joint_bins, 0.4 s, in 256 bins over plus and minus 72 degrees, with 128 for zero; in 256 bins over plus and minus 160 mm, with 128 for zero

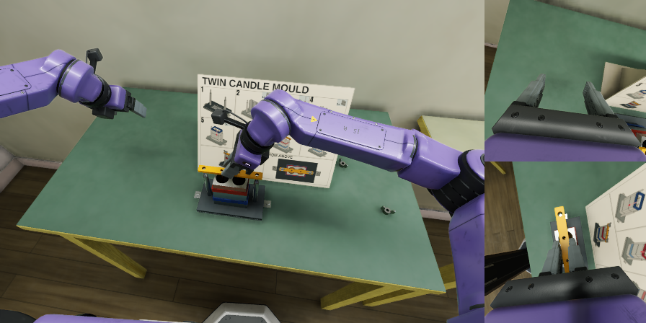R joints 83 28 97 105 66 81 -32, 455 56 1014, 4 45 -89, 100 -9 -1, 17. L joints 140 58 32 102 80 53 20, 606 350 1055, 53 -3 -85, -6 -100 0, 74. Torso joints 787. Base. Camera 124 5 1494, 59 3 -80, 6 -100 0

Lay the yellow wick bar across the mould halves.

126 128 127 128 127 126 128 1 128 128 128 128 128 128 128 201 128 128 128 128
